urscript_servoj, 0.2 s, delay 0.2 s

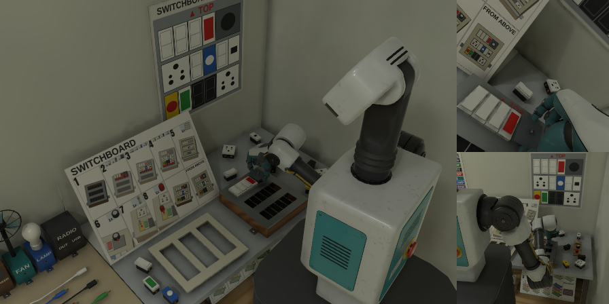R joints 3 18 116 10 -80 14, 449 -315 66, 0 -1 -100, 99 -13 0, 24, tips 15 20 124, 16 74 126, 6 45 63, -10 43 56, -22 42 51. Torso joints 368. Base. Camera -187 604 1051, 50 -60 -63, -77 -64 0
servoj([0.0530, 0.3172, 2.0162, 0.1777, -1.3957, 0.2483])
rq_move(190)
set_thumb([0.015, 0.020, 0.124])
set_index([0.016, 0.074, 0.126])
set_middle([0.006, 0.045, 0.063])
set_ring([-0.010, 0.043, 0.056])
set_little([-0.022, 0.042, 0.051])
set_torso([0.368])
set_base([0.000, 0.000, 0.0000])

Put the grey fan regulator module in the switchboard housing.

servoj([0.0607, 0.3243, 2.0348, 0.1839, -1.4218, 0.2547])
rq_move(161)
set_thumb([0.014, 0.011, 0.124])
set_index([0.015, 0.083, 0.126])
set_middle([0.006, 0.044, 0.067])
set_ring([-0.010, 0.041, 0.058])
set_little([-0.022, 0.041, 0.053])
set_base([0.000, 0.000, -0.0003])
